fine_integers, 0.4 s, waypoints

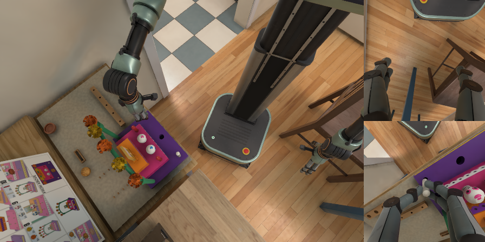R 315 -405 887, 0 0 -100, 81 59 0, 3, tips 0 -11 145, 12 8 147, -12 10 146. L 144 333 625, -3 12 -99, -100 1 4, 126, tips 0 75 145, 12 -74 147, -12 -74 147. Base. Camera 471 -112 1592, -25 -18 -95, -41 91 -7
31497,-40485,88701,-14212,-27992,-3,271,0,-1063,14523,1152,806,14654,-1151,1030,14636,14417,33342,62458,-21613,21864,1739,12610,0,7512,14546,1151,-7406,14654,-1151,-7406,14655,0,0,0

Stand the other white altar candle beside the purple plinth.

31597,-40364,87842,-14212,-27994,-9,0,0,-485,14246,1152,348,14441,-1151,441,14426,14415,33369,62441,-21618,21870,1735,12610,0,7515,14544,1152,-7410,14652,-1151,-7410,14652,-2,-7,1
